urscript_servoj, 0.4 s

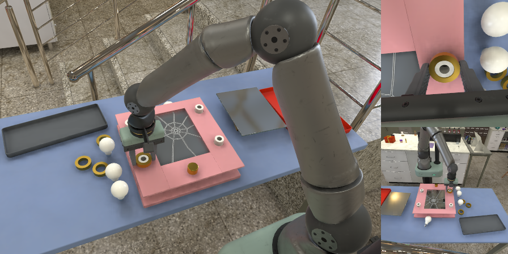R joints -20 32 17 109 -13 41 46, 449 269 945, 0 0 -100, 3 100 0, 47. Torso joints 560. Base. Camera -72 414 1626, 62 -34 -71, -41 -91 8
servoj([-0.3446, 0.5540, 0.2964, 1.8976, -0.2318, 0.7215, 0.8076])
rq_move(146)
set_torso([0.560])
set_base([0.000, 0.000, 0.0000])

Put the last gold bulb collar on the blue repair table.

servoj([-0.3404, 0.5397, 0.3013, 1.8927, -0.2245, 0.7413, 0.8018])
rq_move(169)
